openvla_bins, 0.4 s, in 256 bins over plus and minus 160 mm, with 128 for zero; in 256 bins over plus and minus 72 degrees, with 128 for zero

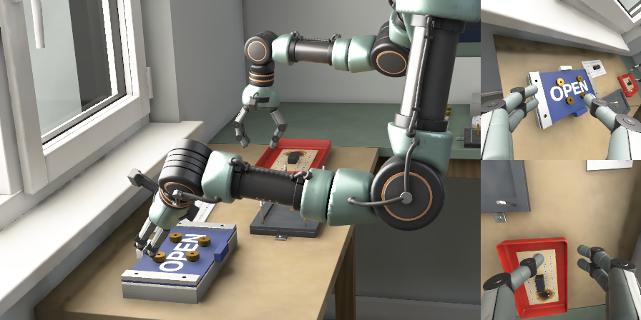R 46 -46 1955, -3 92 39, -97 -12 21, 51, tips 0 -35 145, 12 33 147, -12 33 146. L -132 114 1369, -23 42 88, 51 -71 48, 70, tips 0 44 146, 12 -43 146, -12 -43 147. Base. Camera 664, -5 -95 -31

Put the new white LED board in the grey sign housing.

74 152 64 126 125 129 102 128 128 128 128 128 128 128 128 128 128 128 128 128 128 128 141 128 128 128 128 128 128 128 128 128 128 128 128
